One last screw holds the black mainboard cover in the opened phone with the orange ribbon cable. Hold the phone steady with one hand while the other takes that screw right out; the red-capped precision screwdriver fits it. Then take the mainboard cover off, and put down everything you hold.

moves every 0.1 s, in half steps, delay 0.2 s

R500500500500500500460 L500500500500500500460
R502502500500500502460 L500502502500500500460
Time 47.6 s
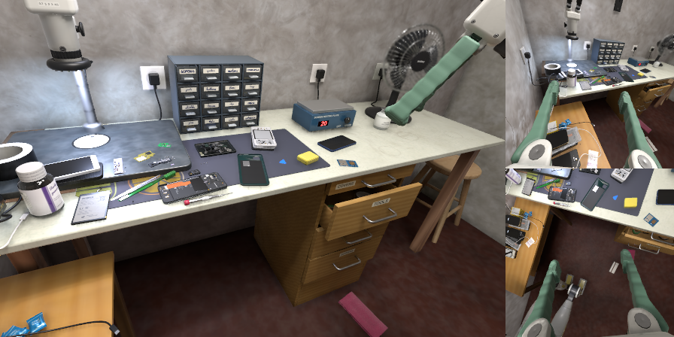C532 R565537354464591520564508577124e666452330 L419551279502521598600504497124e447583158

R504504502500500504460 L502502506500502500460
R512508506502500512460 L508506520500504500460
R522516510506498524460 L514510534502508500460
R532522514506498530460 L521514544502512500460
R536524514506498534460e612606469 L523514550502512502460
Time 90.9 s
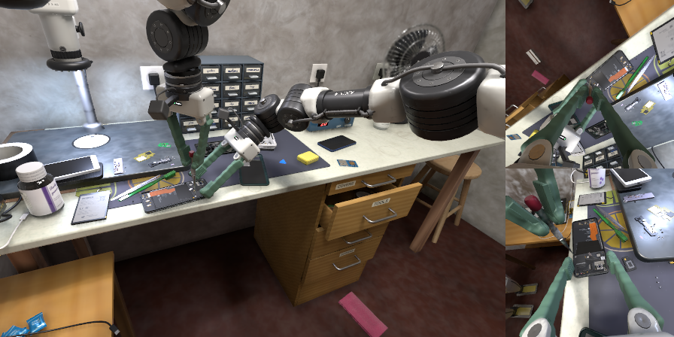C532 R473603385432564463453500588069e576528351 L473580374502600508416497554007e463489296

L496498502502582506500
L498506500500582508500e504506504
L500500502502582508500
L500500500502582508500e496498500
L498500500502584508500
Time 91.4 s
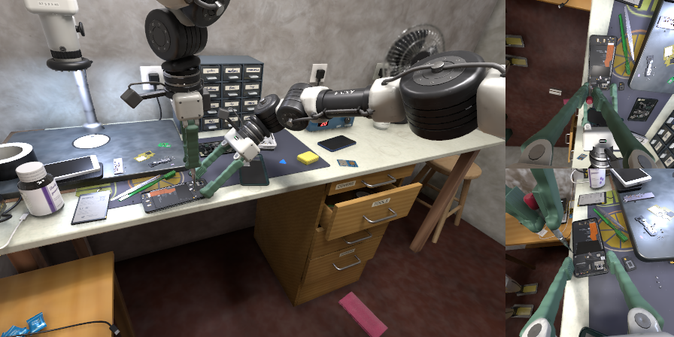C532 R473603385432564463453500588069e576529350 L473580374502600508477492597007e463488295

L498502500502584506500e496504498
L498500502502582506500e496508500
L498502500502582508500
L500502500502582508500e500500498
L498498502502582508500e500504500
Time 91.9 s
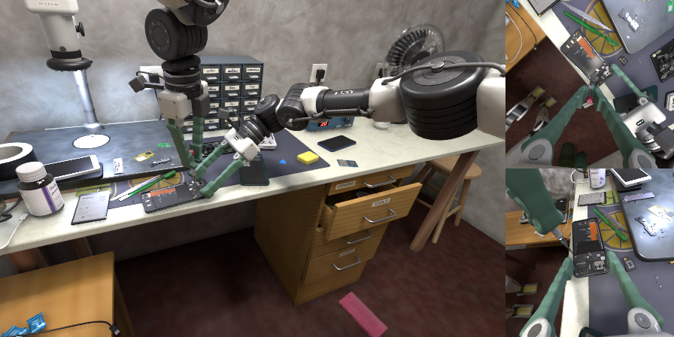C532 R473603385432564463453500588069e576529350 L473580374502600509551491585007e462488295

L496500502500582506500
L498502502500584506500e506502504
L500502502502584508500e500506502
L500500502502582508500e500506502
L500500500502582508500e498504500
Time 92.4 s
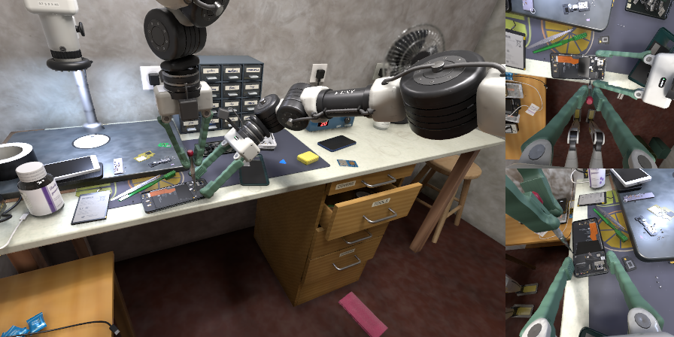C532 R473603385432564463453500588069e576529350 L472580374502600508597496525007e463489296

L500500502502582506500e498504500
L500502502502584506500e500504500
Re500500500 L500504502500584508500e506504504
L500500502502582508500e502502500
Re504498506 L500500500502582508500e500506502
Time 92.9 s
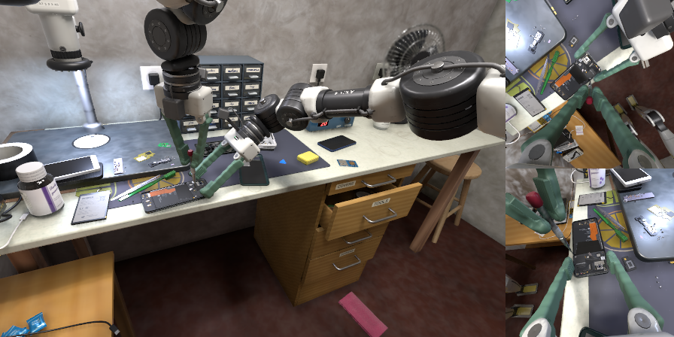C532 R473603385432564463452500588069e575529350 L473580374502600509587502450007e463490296

L498496502502582506500
L500502500500584506500e504504504
L500500502502584508500e502506500
Re500502500 L500504502502576508500
L500500502500550504500
